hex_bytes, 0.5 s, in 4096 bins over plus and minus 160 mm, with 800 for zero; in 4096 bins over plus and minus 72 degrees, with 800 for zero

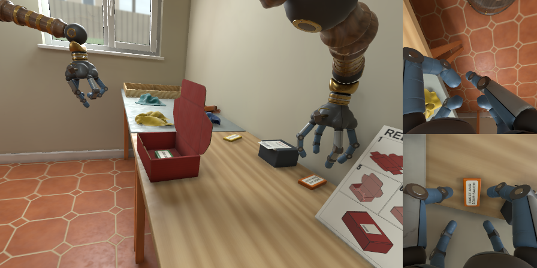R 440 269 709, 0 100 0, 16 0 99, 100, tips 0 -60 179, 60 0 179, 0 60 178, -60 0 178. L -479 241 991, 13 99 -5, -61 3 -79, 15, tips 0 0 179, 34 0 132, 0 -34 132, -34 0 132. Base. Camera 380, 3 31 95, 99 -10 0

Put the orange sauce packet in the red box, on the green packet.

83383BBA87F58068017C2800800800800800800800800800800800800800800800800800800ED2800800800800800800800800800800800800800800800
